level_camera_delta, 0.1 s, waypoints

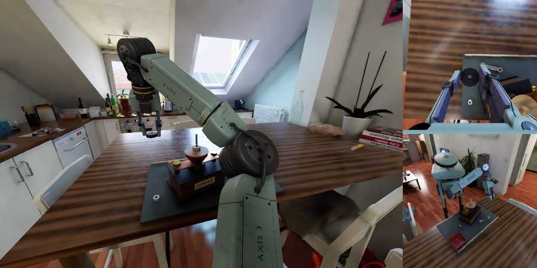R -185 147 474, -10 93 36, 96 0 27, 38. Base. Head 13 19. Camera 352, 0 32 95, 100 0 0

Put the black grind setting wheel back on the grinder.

R550453483509492506491 B500500500 E498500
